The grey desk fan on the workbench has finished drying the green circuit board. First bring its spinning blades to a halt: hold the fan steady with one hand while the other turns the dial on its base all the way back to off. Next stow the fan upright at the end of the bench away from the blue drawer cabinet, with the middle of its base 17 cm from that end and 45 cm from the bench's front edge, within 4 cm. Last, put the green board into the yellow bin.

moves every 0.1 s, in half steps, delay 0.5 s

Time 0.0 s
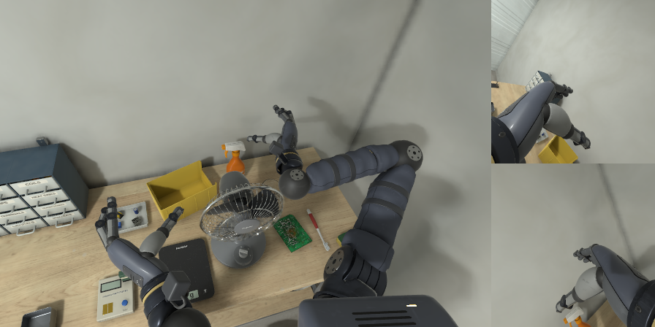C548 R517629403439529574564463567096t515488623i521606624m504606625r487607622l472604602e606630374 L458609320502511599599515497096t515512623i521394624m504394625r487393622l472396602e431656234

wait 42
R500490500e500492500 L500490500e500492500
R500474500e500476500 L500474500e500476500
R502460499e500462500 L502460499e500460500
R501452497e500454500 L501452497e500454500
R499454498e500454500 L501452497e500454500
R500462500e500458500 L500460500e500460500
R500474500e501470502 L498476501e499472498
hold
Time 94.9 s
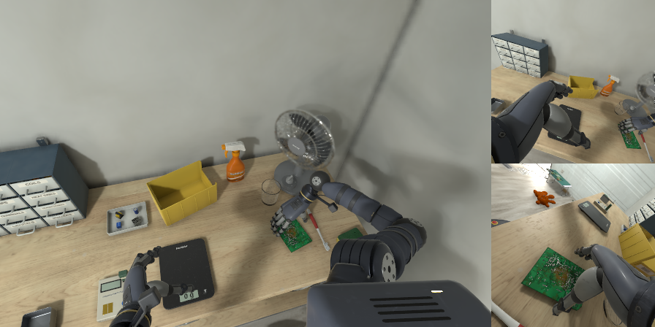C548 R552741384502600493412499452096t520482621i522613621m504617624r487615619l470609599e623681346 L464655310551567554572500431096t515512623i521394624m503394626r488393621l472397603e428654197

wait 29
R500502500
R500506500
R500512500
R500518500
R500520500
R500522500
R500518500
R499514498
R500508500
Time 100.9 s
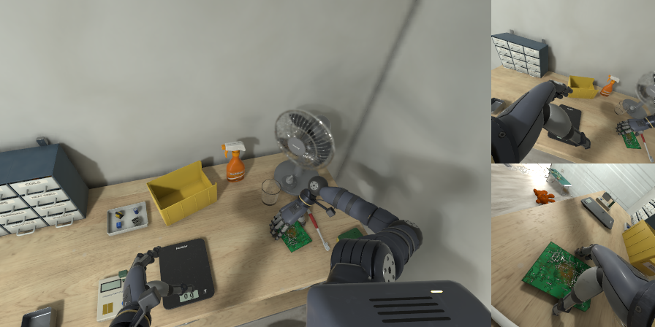C548 R552748384502600493412498452096t520482621i522613621m504617623r487615619l470609599e622684346 L464655309551567554572500431096t515512623i521394624m503394626r488393621l472397603e428654197

Rt499499500m499498501
Rm499499499
Rm499502497
Rm499504496
Rt495508503i499490504m500487502r501488503l502494504
R498498501t495510503i499488504m501484503r501487503l502492505
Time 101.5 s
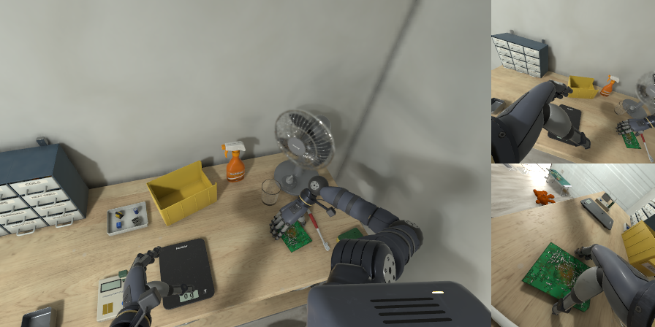C548 R552748384501600493412498452096t520482621i522613621m504616625r487615619l470609599e622684346 L464655309551567554572500431096t515512623i521394624m503394626r488393621l472397603e428654197

R500494500
R502496499t499508501i500495501r500494500
Rt500503501i500499501m500494501r500495500l500497502
Rm500495500r500501500
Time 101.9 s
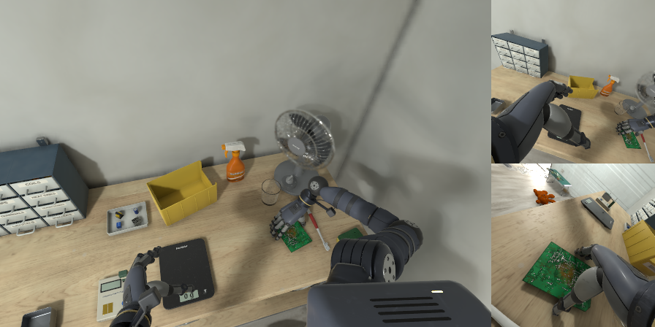C548 R552748384502600493412498452096t519483622i522611622m503617622r487612620l470607600e622684346 L464655309551567554572500431096t515512623i521394624m503394626r488393621l472397603e428654197

Rm500495500r500501500
Rt500504501m500501500r500499500l500498501
Rt500508502i500497501m500500501
Rm500499500
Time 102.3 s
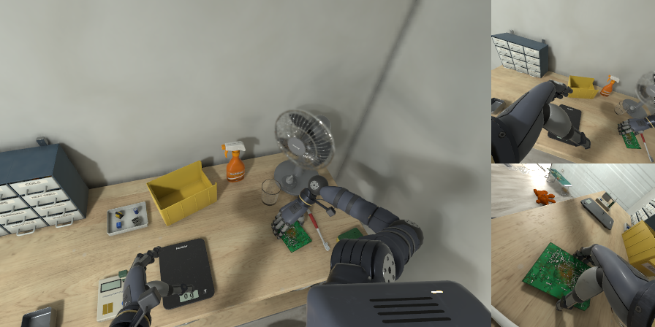C548 R552747384502600493412498452096t515490623i521603625m504603625r487602621l472600605e622683346 L464655310551567554572500431096t515512623i521394624m503394626r488393621l472397603e428654197

Rt499507502i500496501m500498500r500498501
hold
hold
hold
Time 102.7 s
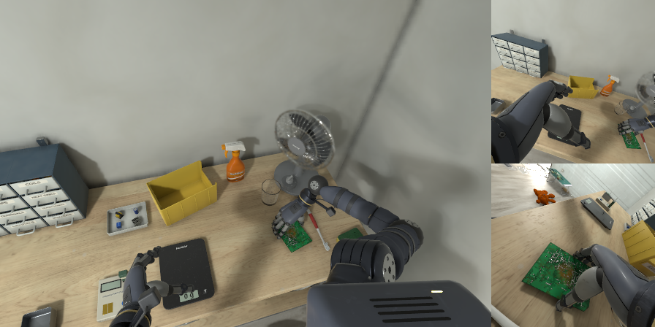C548 R552747384502600493412499452096t516490624i521603625m504603625r487602621l472597606e622683346 L464655309551567554572500431096t515512623i521394624m503394626r488393621l472397603e428654197

hold
hold
hold
hold
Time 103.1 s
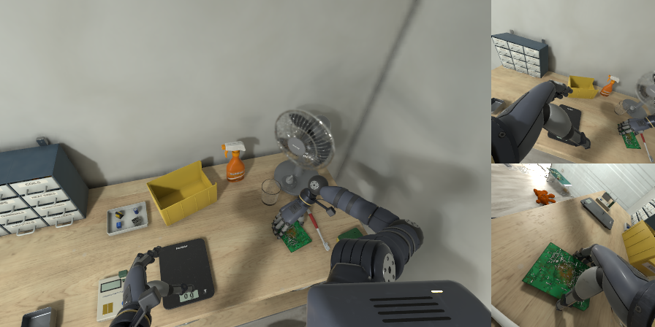C548 R552747384502600493412499452096t515490624i521602625m504603625r487602622l472597606e622683346 L464655309551567554572500431096t515512623i521394624m503394626r488393621l472397603e428654197

Ri500497501r500499500
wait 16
R499496498
R501488497t500506502
R500478496
R501472493
R501474493
R500482496
hold
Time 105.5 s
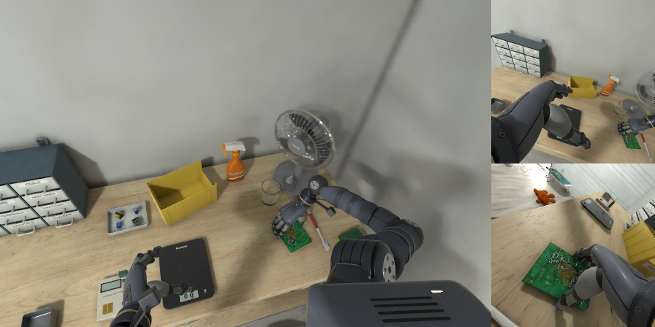C548 R552746384502600493412499452096t515490624i521602625m504603625r487603621l472597606e623683346 L464655310551567554572500431096t515512623i521394624m503394626r488393621l472397603e428654197

R500498500
hold
hold
hold
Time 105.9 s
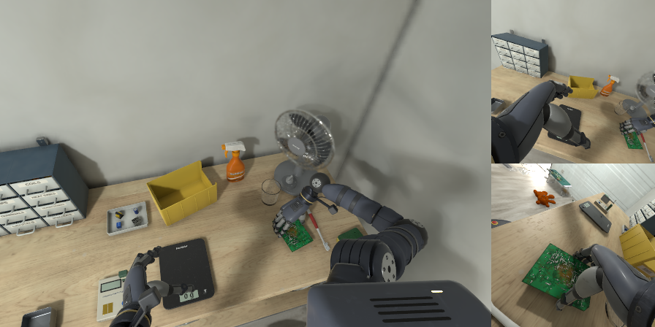C548 R552741383502600493412499452096t515490624i521602625m504603625r487602621l472597606e624681345 L464655309551567554572500431096t515512623i521394624m503394626r488393621l472397603e428654197

hold
hold
hold
hold
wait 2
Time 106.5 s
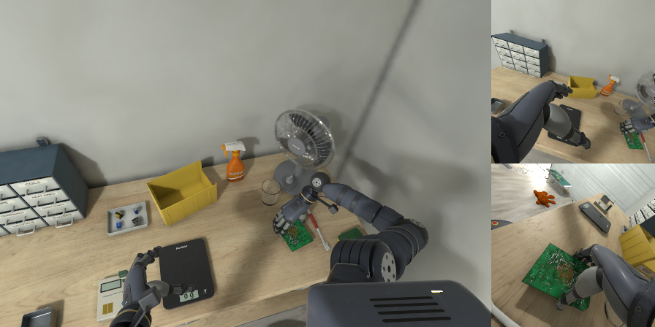C548 R552741383502600493412499452096t515491624i521602625m504603625r487602621l472597606e624681345 L464655310551567554572500431096t515512623i521394624m503394626r488393621l472397603e428654197

hold
Rt500502500r500499500l500501499
Rt500500499i500499499m500496500r500496500
Rt500500499i500498499
Rt500498499i500502499m500499500r500498500l500501500
Rt500502500i500499500m500499500
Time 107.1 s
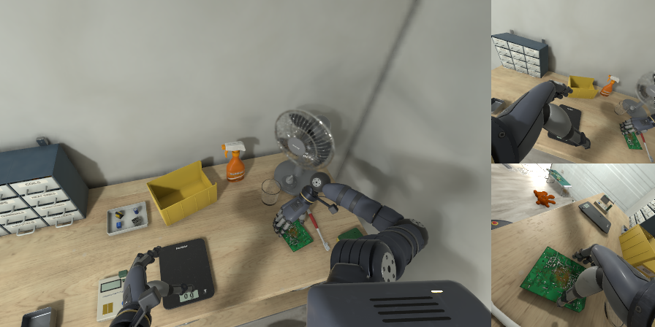C548 R552741383502600493412499452090t515495625i521600626m504601625r487601622l472597606e624681345 L464655309551567554572500431096t515512623i521394624m503394626r488393621l472397603e428654197

Rt499500500i500499500l501498501
Rl500499500
hold
Rl500501500
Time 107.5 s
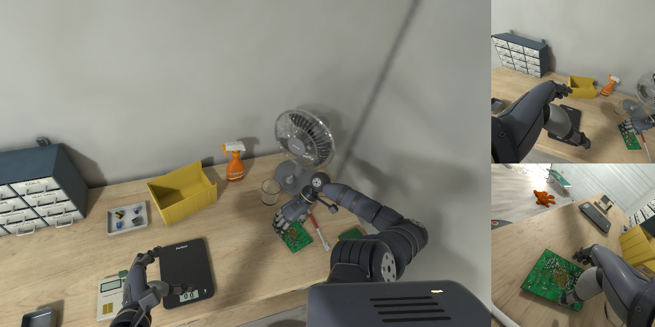C548 R552741383502600493412499452087t515496625i521598625m504598625r487598622l472598605e624681345 L464655310551567554572500431096t515512623i521394624m503394626r488393621l472397603e428654197

Rl501499501
hold
Rl500501500
hold
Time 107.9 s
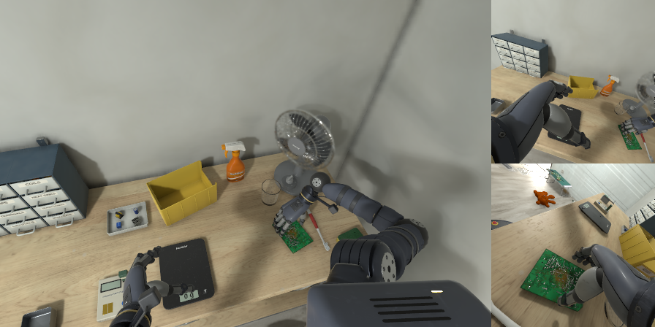C548 R552741383502600493412499452086t515497625i521597625m504597625r487598622l472597606e624681345 L464655310551567554572500431096t515512623i521394624m503394626r488393621l472397603e428654197

hold
hold
hold
hold
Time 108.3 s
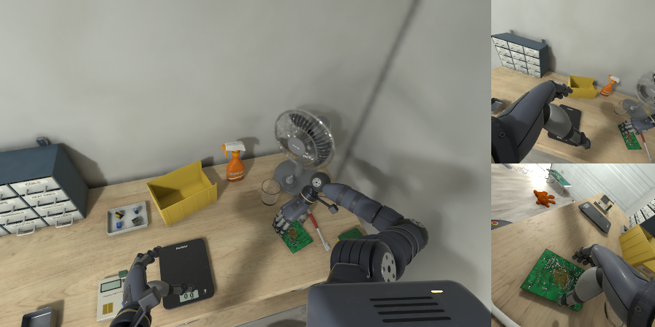C548 R552741383502600493412499452086t515496625i521597625m504597625r487598622l473597606e624681345 L464655310551567554572500431096t515512623i521394624m503394626r488393621l472397603e428654197

hold
R491496496503500501500
R480492492
R477490489503500501500
R484492495
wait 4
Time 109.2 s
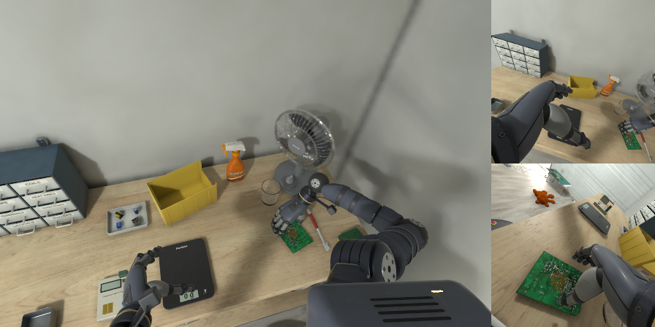C548 R550740382502600495412499452086t515496625i521597625m504597625r487598622l473597606e624681345 L464655310551567554572500431096t515512623i521394624m503394626r488393621l472397603e428654197

hold
hold
hold
hold
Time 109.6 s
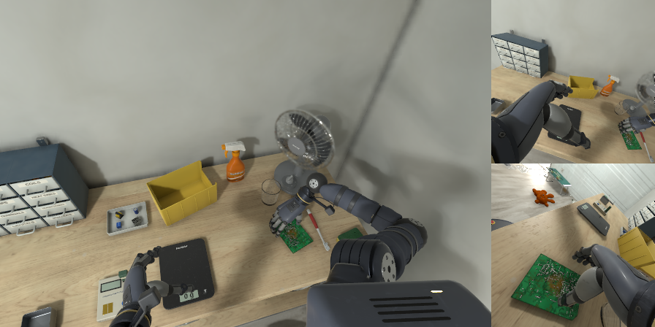C548 R548739381502600495412499452086t515496625i521597625m504597625r487598622l473597606e624681346 L464655310551567554572500431096t515512623i521394624m503394626r488393621l472397603e428654197

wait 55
Rt502497500i500503500m500503500r500503500l500501500
hold
Rt502496499i500503499m500503500
Rt502494498i500503499m500503499r500503499l500502499
Rt502494498l500502499
Rt502498500i500503500m500503500r500503499l500502499
Ri500503499m500503499r500503499l500502499
Rt502500500i500503499l499502499
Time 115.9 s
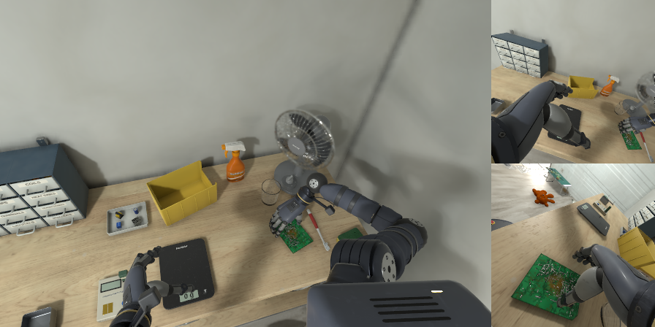C548 R548739381502600495412499452092t516493625i521600625m504600625r487601622l472598606e624681346 L464655310551567554572500431096t515512623i521394624m503394626r488393621l472397603e428654197

Rt501495498i500503499m500503499r500503499l499502499
Rt501495498l499502499
Rt501499500i500503499m500503500l500502499
Rt501501501l500502499
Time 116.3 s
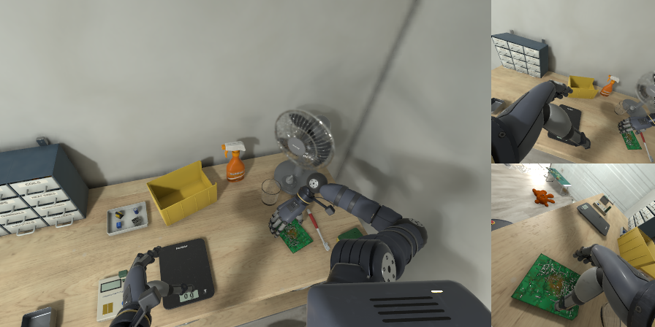C548 R548739381502600495412499452096t518488623i521604624m504603625r487604621l472600605e624681346 L464655310551567554572500431096t515512623i521394624m503394626r488393621l472397603e428654197

Rt501500500i501503499m500502500
Rt499498499i501503499m500502500
Rt499499500m500502500
Rt500501500i500503499m500502500
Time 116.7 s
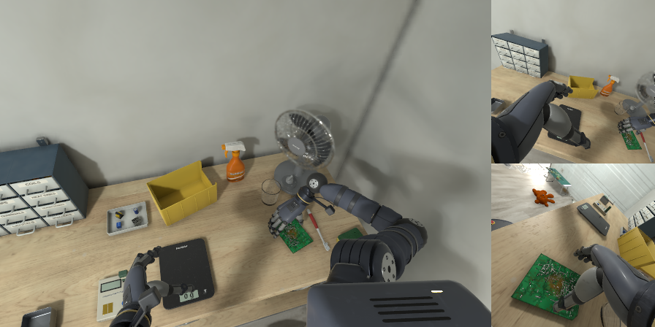C548 R548739381502600495412499452096t520485622i521607623m504606624r487607619l471602603e624681346 L464655310551567554572500431096t515512623i521394624m503394626r488393621l472397603e428654197

R503502501t501500500i500501499
R508506503498498501500t500498499i500501499m500502500l500501500
R517512507t500498499
R524518512496496500500t499499500i500501500
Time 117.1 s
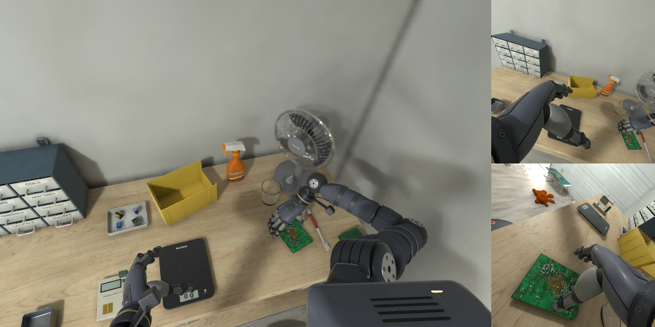C548 R548739381502600495412499452096t520485622i522611622m504609624r487607619l471604603e624681346 L464655310551567554572500431096t515512623i521394624m503394626r488393621l472397603e428654197

R521522510t500501501m500501500
R509522504m500501500l500501500
R503522501t500499500i500502499m500501500
R500518500i500502499m500501500
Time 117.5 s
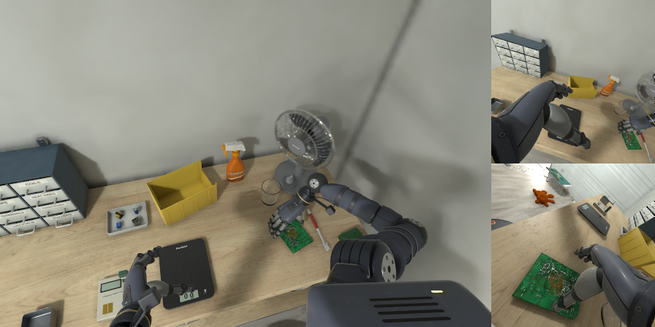C548 R550740382501600494413498451096t521484622i522610623m504611624r487607619l471603603e624681345 L464655309551567554572500431096t515512623i521394624m503394626r488393621l472397603e428654197

R500512500i500503499m500501500l499502499
R500508500m500501500
Rm500501500l499502499
Ri500501499m500501500
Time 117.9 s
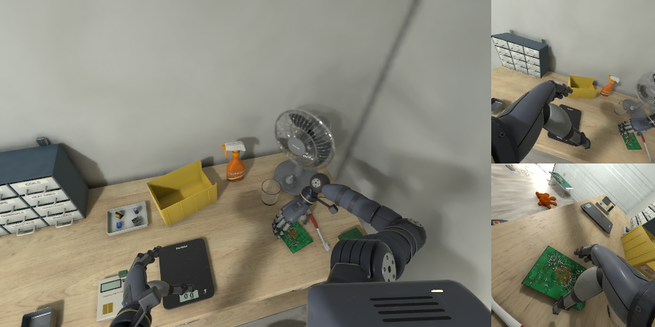C548 R553745383501600492413497450096t520485622i522611622m504612624r487607619l472603603e623682346 L464655310551567554572500431096t515512623i521394624m503394626r488393621l472397603e428654197

Rt500501500i500501499m500501500
Rm500501500l500501499
R500500500i500501500m500501500
Rt500502501m500501500
